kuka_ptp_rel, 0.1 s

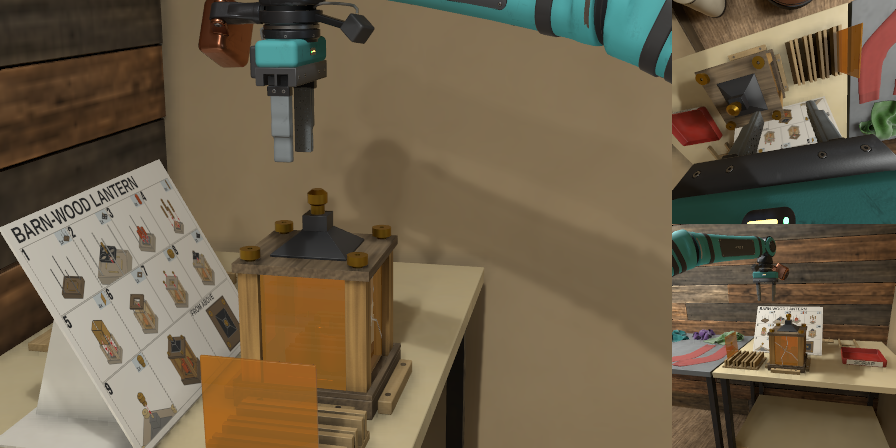R joints 11 2 79 0 99 -19, 651 -116 339, 0 0 -100, -14 99 0, 60. Camera 160 847 518, 40 -88 -24, -91 -41 -2

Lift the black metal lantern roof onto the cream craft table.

PTP_REL {A1 1.76, A2 1.16, A3 -1.24, A4 0.41, A5 0.20, A6 -2.68}
